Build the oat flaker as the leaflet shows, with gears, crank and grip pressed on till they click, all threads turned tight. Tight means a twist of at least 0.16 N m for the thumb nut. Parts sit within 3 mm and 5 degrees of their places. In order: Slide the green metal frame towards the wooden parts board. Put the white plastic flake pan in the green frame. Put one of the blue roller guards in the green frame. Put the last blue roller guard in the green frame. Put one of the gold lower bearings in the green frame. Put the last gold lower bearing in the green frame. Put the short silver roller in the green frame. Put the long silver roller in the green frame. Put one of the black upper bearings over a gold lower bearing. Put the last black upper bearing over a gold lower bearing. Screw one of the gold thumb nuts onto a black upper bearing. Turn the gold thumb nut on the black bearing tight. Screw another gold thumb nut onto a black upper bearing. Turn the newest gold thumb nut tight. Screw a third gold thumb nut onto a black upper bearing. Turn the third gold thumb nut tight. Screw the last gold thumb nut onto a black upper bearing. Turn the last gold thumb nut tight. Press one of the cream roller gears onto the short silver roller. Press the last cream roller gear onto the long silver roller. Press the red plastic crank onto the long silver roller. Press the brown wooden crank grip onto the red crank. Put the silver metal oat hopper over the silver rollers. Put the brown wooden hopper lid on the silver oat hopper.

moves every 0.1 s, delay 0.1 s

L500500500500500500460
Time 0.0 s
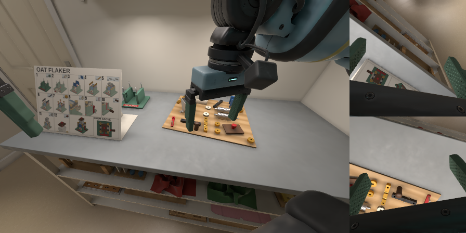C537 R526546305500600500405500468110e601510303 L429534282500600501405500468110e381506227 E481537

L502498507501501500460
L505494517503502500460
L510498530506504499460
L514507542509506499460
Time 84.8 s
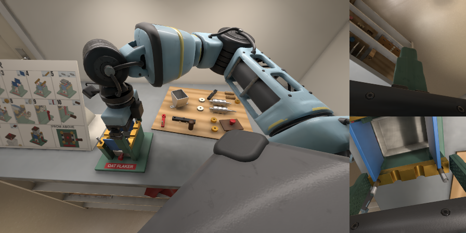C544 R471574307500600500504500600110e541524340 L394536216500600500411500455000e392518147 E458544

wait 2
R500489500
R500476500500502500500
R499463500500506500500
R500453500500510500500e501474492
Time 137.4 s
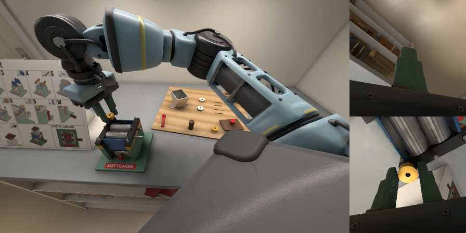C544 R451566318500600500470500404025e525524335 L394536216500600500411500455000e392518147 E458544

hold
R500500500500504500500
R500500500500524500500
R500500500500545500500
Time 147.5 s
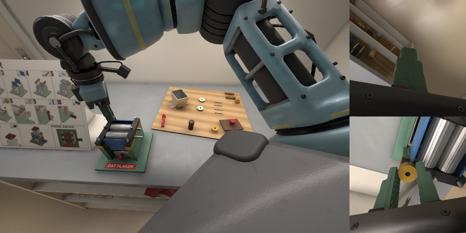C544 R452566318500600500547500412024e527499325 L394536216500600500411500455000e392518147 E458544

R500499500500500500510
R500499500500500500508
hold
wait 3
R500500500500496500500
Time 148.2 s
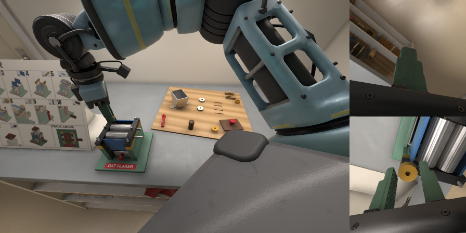C544 R451566318500600500547500412032e527499325 L394536216500600500411500455000e392518147 E458544

R500501500500476500500
R500501500500455500500
R501500500501445499500
R500500500501444500500e501510506
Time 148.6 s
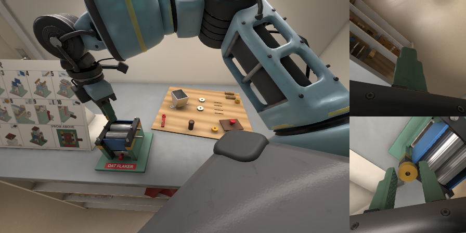C544 R451566318500600500581500442032e528502326 L394536216500600500411500455000e392518147 E458544

R500500500500443500500
R500500500500443499500
R500500500500443499500
R500501500500444500500e500510505
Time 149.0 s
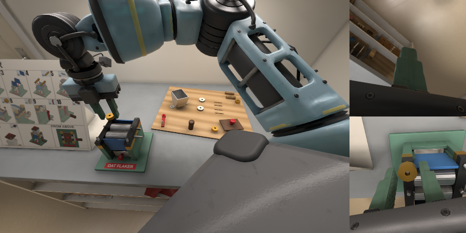C544 R452565318500600500597500525032e527507329 L394536216500600500411500455000e392518147 E458544

R500501500500444500500
R500500500500444500500
R500500500500444500500
R500500501500443500500e500507503
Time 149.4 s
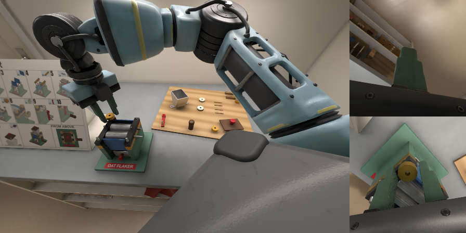C544 R452565318500600500545500589032e527512331 L394536216500600500411500455000e392518147 E458544

R500500500500443500500
R500500500500444500500
R500501500500443499500
R500500500500447499468
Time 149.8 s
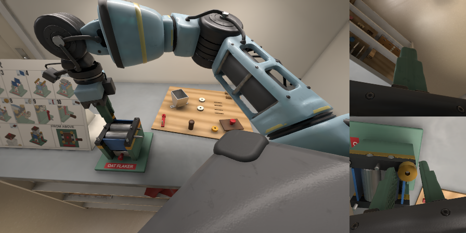C544 R452565318500600500461500592032e527516333 L394536216500600500411500455000e392518147 E458544

R500500499500467500500
hold
hold
R500500500500504500500
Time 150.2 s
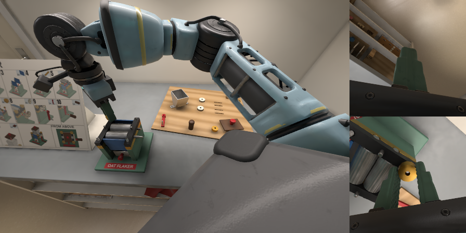C544 R452565318500600500428500570023e527518334 L394536216500600500411500455000e392518147 E458544

R500500500500524500500e501493498
R500500500500547500500
R500500500500557500500
R500500500500558501500
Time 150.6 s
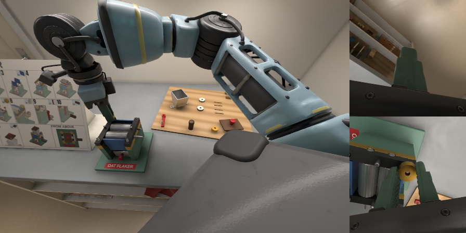C544 R452566318500600500469500595023e527516333 L394536216500600500411500455000e392518147 E458544

R500500500501558501500e502488496
R500500500500559500500
R500500500500558500500
R500500501501558500500
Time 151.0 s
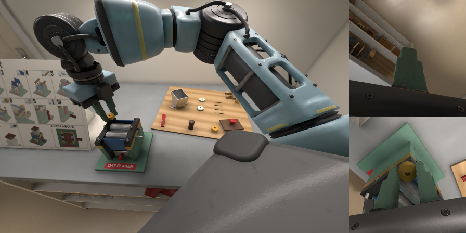C544 R452566318500600500554500584023e527512332 L394536216500600500411500455000e392518147 E458544

R500500501500558500500e501487494
R500500501500558500500
R500500501501559500500
R500500501501555500500
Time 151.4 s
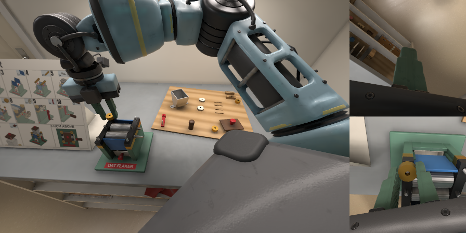C544 R452565318500600500599500512023e528507329 L394536216500600500411500455000e392518147 E458544

R500500501500534500500
R500499501500512500500
hold
hold
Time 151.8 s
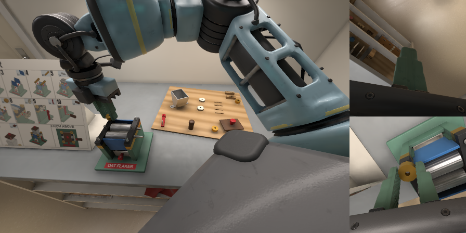C544 R452565318500600500596500472023e527505328 L394536216500600500411500455000e392517147 E458544

R500499501500515500500
R500499501500527500500
R500499500500522500500
hold
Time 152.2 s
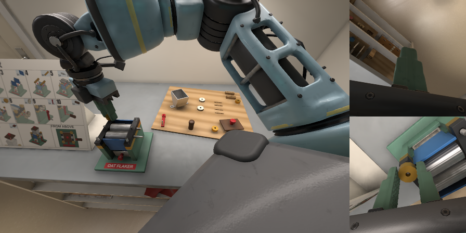C544 R452565318500600500587500451025e527504327 L394536216500600500411500455000e392517147 E458544

hold
hold
R500500499500501500510
hold
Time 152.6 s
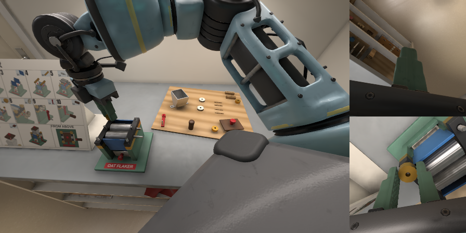C544 R452565318500600500585500448027e527503327 L394536216500600500411500455000e392517147 E458544

hold
R500500500
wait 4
R500501500
hold
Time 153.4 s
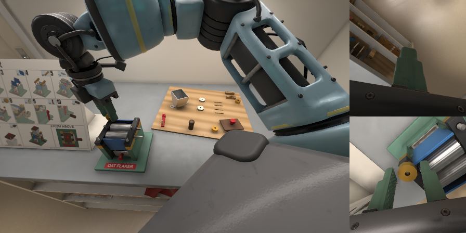C544 R452565318500600500585500447035e527503327 L394536216500600500411500455000e392517147 E458544

hold
hold
R503491501
R509483503500499500500e510490499
R523482509500497500500e523491505
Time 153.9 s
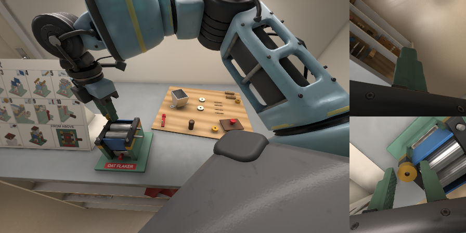C544 R452564318500600500585500447035e528503327 L394536216500600500411500455000e392517147 E458544

R537488516500495500505e537503516
R547496521500493500500e547511521
R553504523500492500500e553517521
R555507523500491500500e554521518
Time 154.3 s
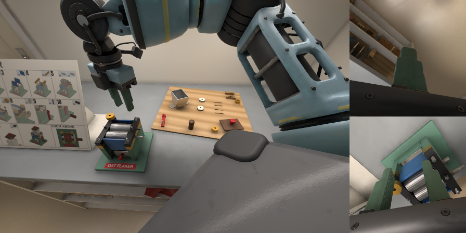C544 R467559324500600500589500454040e543503332 L394536216500600500411500455000e392518147 E458544

R555507523500490499500
R555507523500490499500
R555508523500489499500
R555508523500489500500
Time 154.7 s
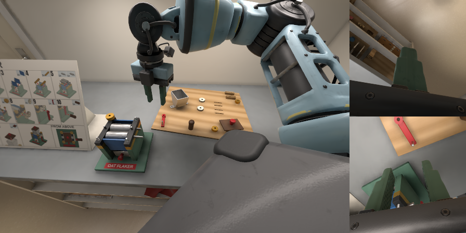C544 R491562334500600500595500467040e568512338 L394536216500600500411500455000e392518147 E458544

R555507523500489500500
R555507522500488499500
R555507522500488499500
R555507523500488499500
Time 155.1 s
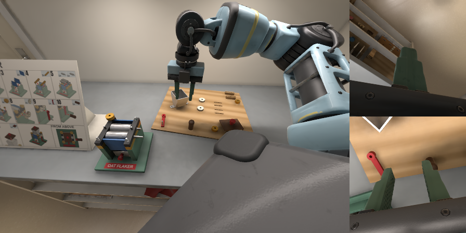C544 R515566344499600500599501485040e591523336 L394536216500600500411500455000e392518147 E458544

R555508523500489499500
R555508523500489500500
R555508523500489500500
R556508523500489499500
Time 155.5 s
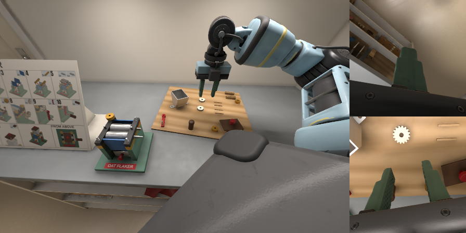C544 R539569354499600500600501502040e609534328 L394536216500600500411500455000e392518147 E458544

R555508523500489499500
R555507522500490500500
R554508522500491500500
R550510521500492499500
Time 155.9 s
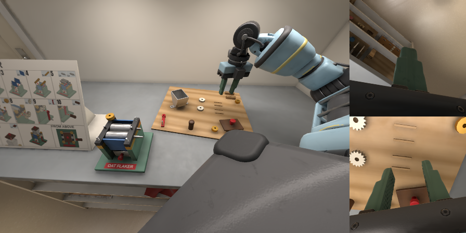C544 R564572364499600500598501518040e621543318 L394536216500600500411500455000e392518147 E458544

R543511518501493499500
R532511513501495500500
R520508509500497500500
R509504505
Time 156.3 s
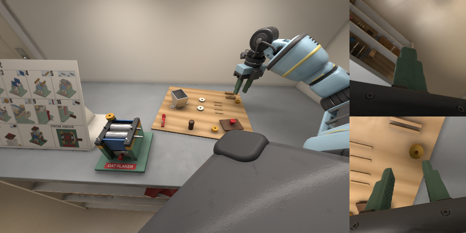C544 R583577372498600500596502528040e626547312 L394536216500600500411500455000e392518147 E458544

hold
R500500500
hold
R500502500
R499509500
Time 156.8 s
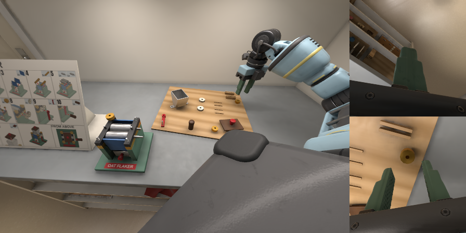C544 R585578373499600500596501529040e626547312 L394536216500600500411500455000e392518147 E458544

R499518500
R500524500501501500500
R500526500
R500521500
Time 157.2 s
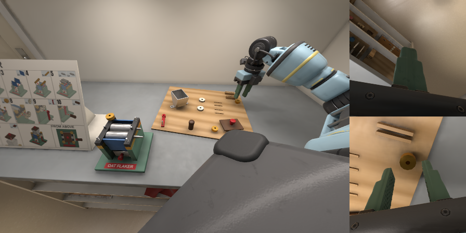C544 R585585373499600500596501529040e627548310 L394536216500600500411500455000e392518147 E458544

R500514500
R500507500
hold
hold
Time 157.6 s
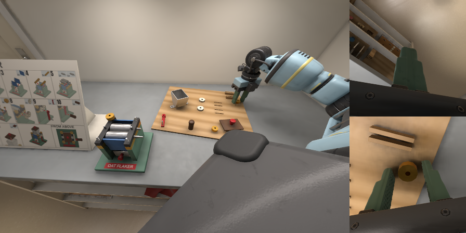C544 R585592373499600500596501529040e628548309 L394536216500600500411500455000e392518147 E458544

R499500500500500500460
hold
hold
hold
hold
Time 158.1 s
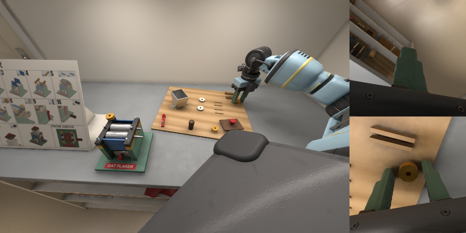C544 R585592373499600501596501529040e628548309 L394536216500600500411500455000e392518147 E458544

hold
hold
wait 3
R497491498500498500500
R491482493500493500500
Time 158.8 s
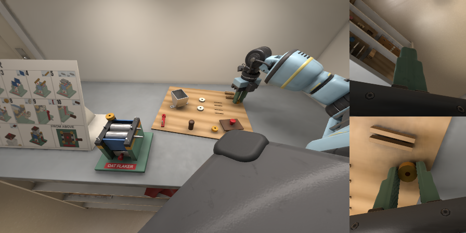C544 R585592373499600500596501529025e628548309 L394536216500600500411500455000e392518147 E458544

R478479485500482500500
R465481477500470500500
R456483471500459500500
R453485469500452500500
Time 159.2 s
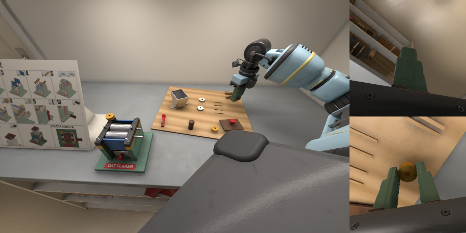C544 R575584367499600501585501553025e627547311 L394536216500600500411500455000e392518147 E458544

R453487469500449500500
R456488470500449500500
R458488472499449500500
R459488473499449499500
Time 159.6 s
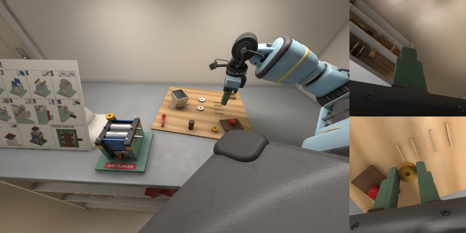C544 R556578353499600501526499597025e622543317 L394536216500600500411500455000e392518147 E458544

R460489474500449500500
R462490475500449500500e477485519 Le500500501
R463489475500450500500e474483519
R463488475500450500500e471481518
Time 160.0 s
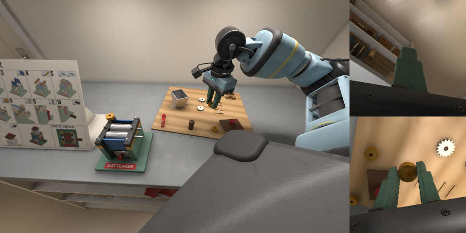C544 R538573342500600501450499586025e612538326 L394536216500600500411500455000e392518147 E458544

R463490475499449500500
R462490476500449500500
R462490475500449500500
R462490474500449500500e461483514
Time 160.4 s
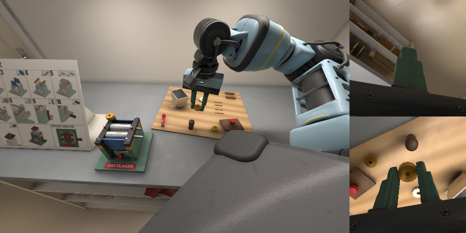C544 R522568331500600501404499527025e598529334 L394536216500600500411500455000e392518147 E458544

R461489474499449500500e458483512
R461489474500449500500e454483509
R460490473500449500500e451486507
R458488472500449500500e447488504
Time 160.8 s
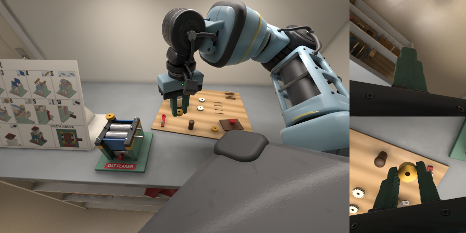C544 R505564319500600501413500450025e578522340 L394536216500600500411500455000e392518147 E458544

R455488470500449499500e443489501
R454488469500451500500e441490496
R455493469499455500500e444494493
R459500472499462500500
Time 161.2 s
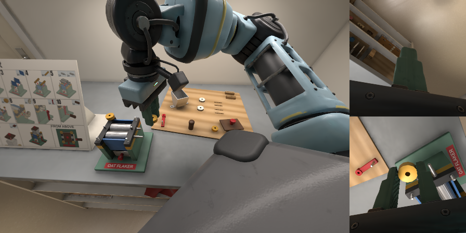C544 R486558306500600501472501404025e553517340 L394536216500600500411500455000e392518147 E458544

R469504479500473500500
R480506487500484501500
R491504494500492501500
hold
